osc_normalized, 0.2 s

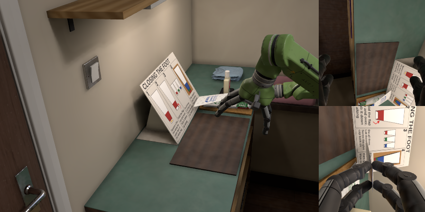R 692 -149 901, 98 0 -20, 20 0 98, 0, tips 18 -7 149, 18 8 149, -18 8 149, -18 -8 148. L 628 347 1064, 32 -18 -93, 95 6 32, 126, tips 19 74 147, 18 -74 146, -18 -74 146, -18 74 146. Base. Camera 539 1230 1572, 33 -82 -46, -94 -34 -6

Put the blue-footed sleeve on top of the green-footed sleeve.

[-0.008, -0.219, -0.002, 0.002, 0.001, -0.004, 1.00, 0.000, 0.000, 0.000, 0.000, 0.000, 0.000, 0.000, 0.000, 0.000, 0.000, 0.000, 0.000, -0.001, -0.002, 0.001, 0.000, 0.000, 0.000, -1.00, 0.000, 0.000, 0.000, 0.000, 0.000, 0.000, 0.000, 0.000, 0.000, 0.000, 0.000, 0.000, 0.000, 0.000, 0.000]
